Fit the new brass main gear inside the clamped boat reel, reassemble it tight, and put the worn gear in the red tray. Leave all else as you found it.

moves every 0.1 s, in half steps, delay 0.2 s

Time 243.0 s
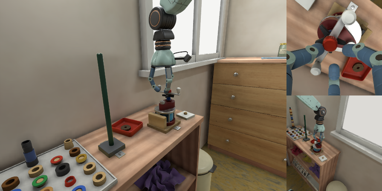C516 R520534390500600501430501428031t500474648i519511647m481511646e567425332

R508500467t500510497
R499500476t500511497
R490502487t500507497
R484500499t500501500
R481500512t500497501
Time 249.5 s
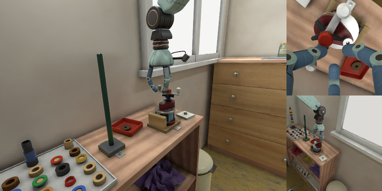C516 R518534390500600501430501428029t500477646i519511647m481511646e566426332

R530500500t500503499
R532502489500502500500t500504499
R520490490502514499500
R508478497502532499500
R500480500502554496500
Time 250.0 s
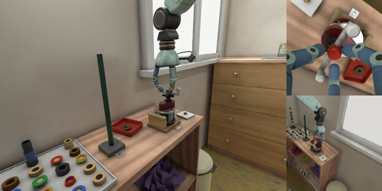C516 R524534390500600501429501430030t500476647i519511647m481511646e568425333

R500486500502572496500
R500494500502580496500
R500498500500584497500
R500504500499584496500
R500508503499580496500
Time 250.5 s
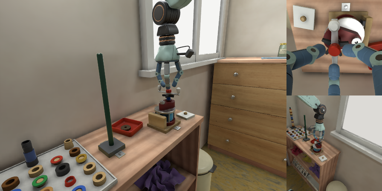C516 R525530390504600501402504481029t500477647i519511647m481511646e569423331

R498510501499574496500
R500512500499562496500
R500518500499538498500
R500520500499514498500
R500514500499504498500
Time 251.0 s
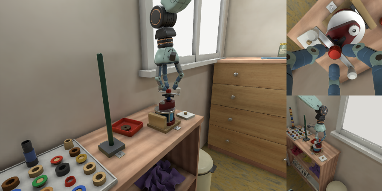C516 R525533390507600497411507545029t500477647i519511647m481511646e567426333

hold
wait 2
Rt500506500i495497500m504498501
hold
Rt500506500i495497500m504498500
Rt500505500i496497500m505497500
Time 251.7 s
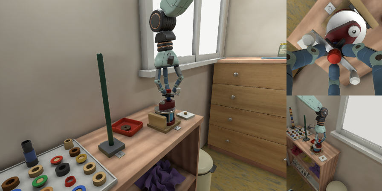C516 R525535390507600496413508548028t500478647i519511647m481511647e566427335

Rt500507497i490494495m510495495
Rt500514492i481489488m518490489
Rt500518489i477487483m522487484
Ri477487484
R500498500500508500500i477487484m522487485
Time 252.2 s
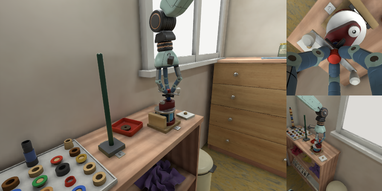C516 R524535390507600496413508548015t500485646i513508647m486508646e566427335

R500498500500520500500
R500498500500530500500
R500498500500534500500
R500498500500536500500t500520488i474486481m524485482
R500498500500536500500t500523487i470485478m526483480
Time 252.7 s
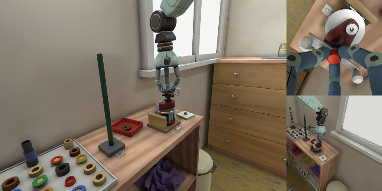C516 R525535390507600495422508562015t500485646i514507646m487508646e566428335

R500496500500534500500t500517490i476490484m520485486
R500496500500534500500i475491484m519484486
R500496500500536500500t500518490i473491483m520482485
R500496500500536500500t500521488i470489480m523480482
R500498500500534500500t500523486i467488476m525478478
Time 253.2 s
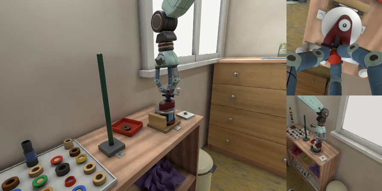C516 R525536390505600493446508584015t500485646i514505646m488510645e567428336

R500496500500534500500t500524485i466487475m526477477
R500496500500534500500i466488475
R500496500500534500500
R500496500500526500500
R500496500500514500500i465490475m525475477
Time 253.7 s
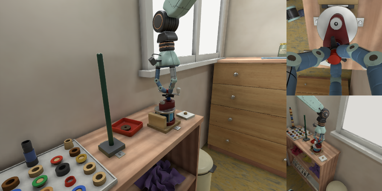C516 R524536390502600492475508597014t500485645i514504646m488510645e567427336

hold
Ri465492475m525474476
hold
Rt501524485i465493475m524473476
hold
R501492502
Rt501524485i464494475m524471476
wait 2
Rt501514493i479493488m517486489
Rt500501499i498500499m502498499
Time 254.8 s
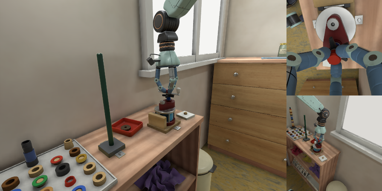C516 R524536390501600491484509598014t500485645i514503646m488510646e567427336

Rt500498500i502501500m498501500
Rt500497500i503502500m496501500
Rt500494500i506505500m493502500
Rt500492500i506508500m492502500
Rt500495500i504506500m494501500
Rm497500500
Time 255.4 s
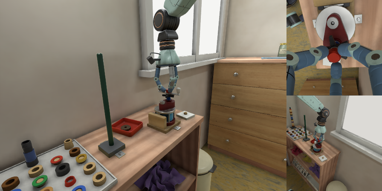C516 R525534391501600492484508598023t500481646i518506646m485512646e568427336

R502500499500492500500
R502498499500472500500i500501500
R500496500500452500500
R498498501500436500500
R500500500500428500500
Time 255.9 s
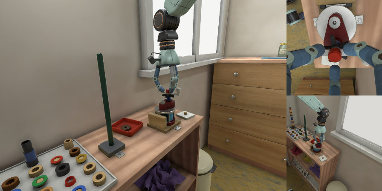C516 R525534391502600492475508597033t500476646i522511646m479513646e568427336

R499500498500424500500
R499502498500430500500
R500504500500444500500
R500504500500462500500
hold
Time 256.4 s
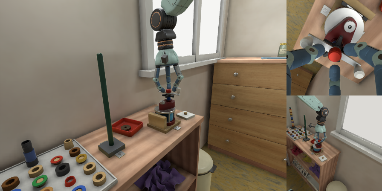C516 R525534391506600495422508562033t500476646i522512646m479513646e567427335

R500500500500496500500
hold
hold
hold
hold
R499502498
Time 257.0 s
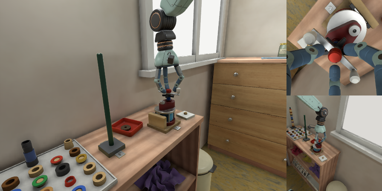C516 R525535391507600496413508548033t500476646i522512646m479513646e566427335

R499504498
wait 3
Rt500508500i492496500m507495500
Rt500503499i494497498m504496498
Rt500501500i498499500m500499500
Rt500503501i496498501m503498501
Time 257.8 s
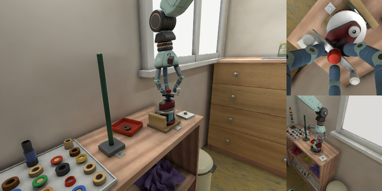C516 R525535390507600496413508548031t500477646i520511647m480512646e566427335

Rt500503501i498499501m501499501
Rt500504500i496498500m503498500
Rt500504500i497498500m504498500
Rt500509496i488493494m511494495
Rt500514493i481489488m518490489
Rt500518489i475486482m523487484
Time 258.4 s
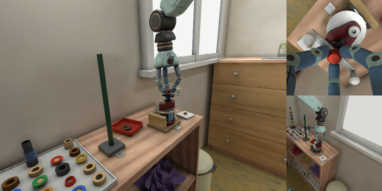C516 R524535390507600496413508548018t500483647i515508647m485509647e566427335

R501498502500506500500t500517490i476486483
R501498502500518500500i477487484
R501498502500530500500t500517490i475486483m523487484
R500498500500534500500
R500498500500534500500i474488482
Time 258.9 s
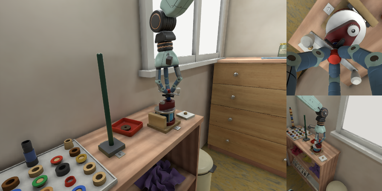C516 R525535390507600495417508556015t500485645i514507646m487508645e566427335

R500498500500536500500t500520488i471488479m523483482
R500498500502536499500i470489479m523482482
R500498500502534499500i470490480m522480482
R501498502500534500500t500522487i467489477m524478479
R501498502500536500500t500523486i466489475m525476477
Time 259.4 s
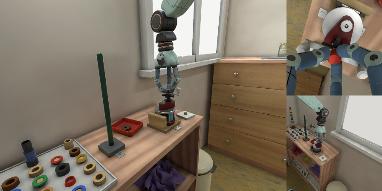C516 R525535390506600494440508579015t500485645i514504646m489511645e567428336

R500498500500536500500i465490475
R500498500500534500500m523475478
R500498500500534500500
R500498500500536500500i464492475m523474478
R500498500500530500500
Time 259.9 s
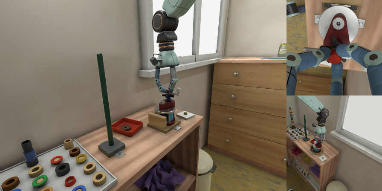C516 R525535390503600492468508594014t500485645i515503646m490511645e567427336

R501498502500516500500t501523486i465494476m523472477
hold
Rt501523485i465496476m522471476
hold
Rt501515492i477495486m517481486
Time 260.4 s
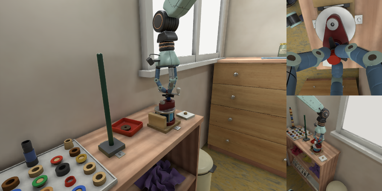C516 R524535390502600492484508598014t500485645i513502645m489512645e567427336

Rt500503499i496499499m503496499
Rt500498500i501501500m499501500
R503498500t500497500i503502500m497502500
Rt500494500i506506500m493502500
Rt500492500i506508500m491501501
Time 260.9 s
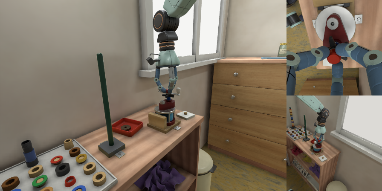C516 R524535391502600492484508598018t500483646i516502646m488513646e567427336

Rt500495500i505509500m493499501
Rt500498501i502505501
R500500500500492500500
R500498500500474500500
R499496498500456500500m499500500
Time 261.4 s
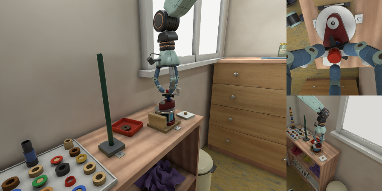C516 R525535391502600492484508598033t500476646i522512646m480513646e568427336

R499498498500438500500
R500500500500428500500
R500500500500424500500
R500500500500428500500
R499502498500442500500i499501500
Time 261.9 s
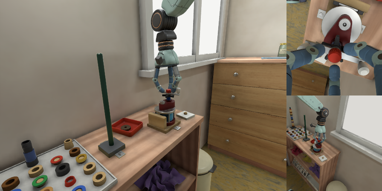C516 R525535391506600494438508578033t500476647i522512647m479513646e567427335

R500504500500460500500
R500502500500480500500
hold
hold
Rt500505500i492495500m507495501
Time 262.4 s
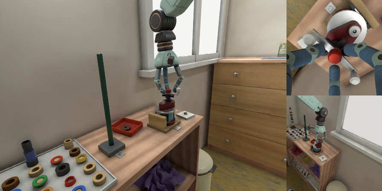C516 R525535390507600497412508548033t500476647i521513647m479513646e566427335

Ri491494500m509494501
Rt500506500i495497500m506496500
Rt500505500i496497499m505497499
Ri498499499m503499499
Rt500505497i490494495m510494495
Rt500515491i478487486m522487486
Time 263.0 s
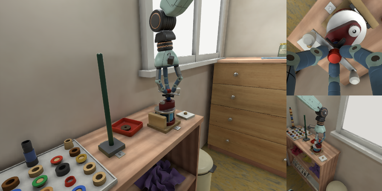C516 R525535390507600497413508548019t500482647i515509647m485509647e566427335

Rt500524485i468482475m532481475
R500500500500506500500t500524485i467481473m533481473
R500498500500518500500i467482474
R500498500500530500500
R500498500500534500500
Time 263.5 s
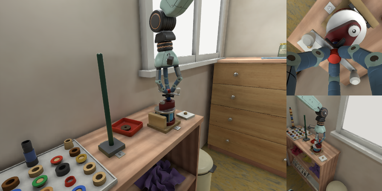C516 R525535391507600497414508551014t500485645i514507646m487507646e566427335

R500498500500536500500i466484474
R500498500500536500500i466485474m530479474
R500498500500534500500
R499498498500534500500i464487474m528477475
R499498498500536500500
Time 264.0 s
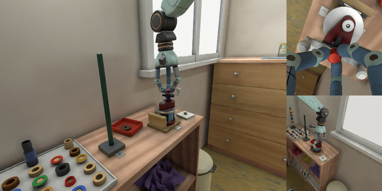C516 R525535391506600495435508575014t500485645i515504646m490510646e567428335

R500498500500536500500i464490474m527475474
R500498500500534500500
R500498500500534500500i464493475m526472474
R500498500500536500500
R500498500500534500500i463495475m524470474
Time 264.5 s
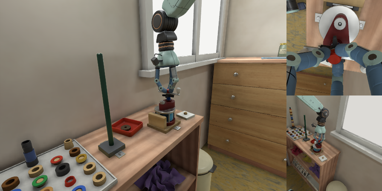C516 R525535390504600493462508592014t500485645i515501645m491512646e567427336

R501498502500528500500t501523486i463497475m524468473
R503496500498516501500t501523486i464499477m523467473
hold
R504498502t501523486i465501478m522465473
R504498502500500500500t501523486i465502478m522464472
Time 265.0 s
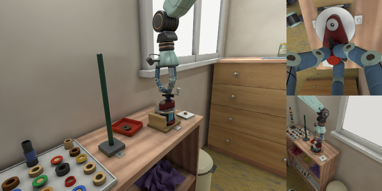C516 R524535390502600492484508598013t500485645i513499645m491513646e567427336

Rt501515493i476501488m516476485
Rt500503499i496500499m503496499
Rt500499500i501501500m499501500
R503498500t500497500i502502500m497502500
Rt500493500i507507500m490503500
Rt500491500i508509500m489502500
Rt500494500i506512500m491498500
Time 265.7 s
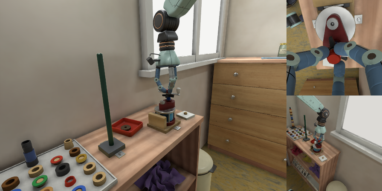C516 R524535390502600492484508598019t500482646i516500646m490515646e568427336

Rt500498501i502508501
R500494500m498497501
R502478499503500500500i499501501
R504456495506500501500i499500500m499499500
R509434488506500501500
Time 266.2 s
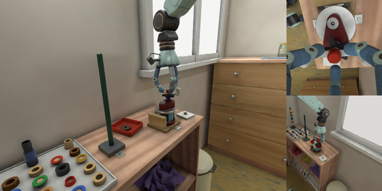C516 R524535391502600492484508598034t500475647i522512646m479514646e568427336

R517424480506500501500
R526426471504500499500
R529436469504500499500
R524456472504500499500
R519472478503500500500
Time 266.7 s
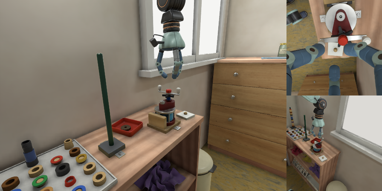C516 R528518387501600497484503599034t500475647i522512647m478513646e575419326

hold
R503498498500500500500
hold
hold
hold
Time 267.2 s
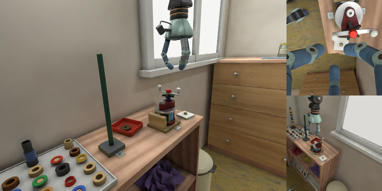C516 R532511382500600499484501599034t500475647i522512646m478513646e580414319

hold
hold
hold
hold
hold
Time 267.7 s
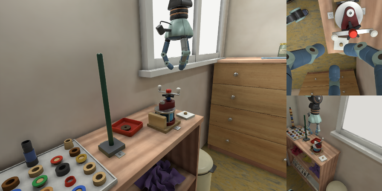C516 R532511382500600499484501599034t500475647i522512646m478513646e580414319

hold
hold
hold
hold
hold
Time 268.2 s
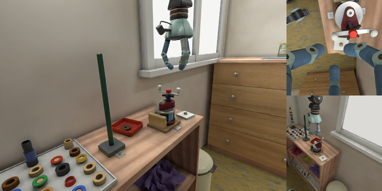C516 R532511382500600499484501599034t500475647i522512646m478513646e580414319

done
